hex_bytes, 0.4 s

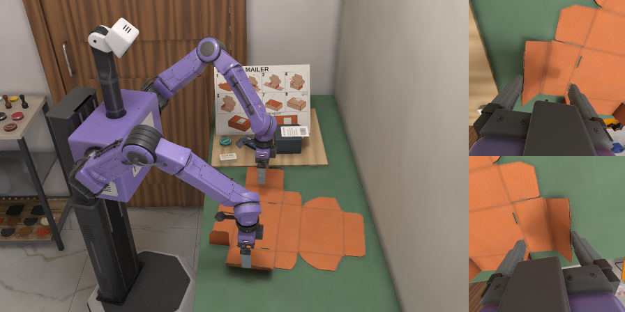R 10 1122 992, 2 100 7, -16 8 -98, 94. L 75 1122 1376, -1 100 -8, -17 -8 -98, 94. Base. Camera 2000, -2 60 80, 100 3 0

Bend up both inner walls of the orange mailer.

7FE60881BAD88077FD02F8039EF8225248047EE00F800800800
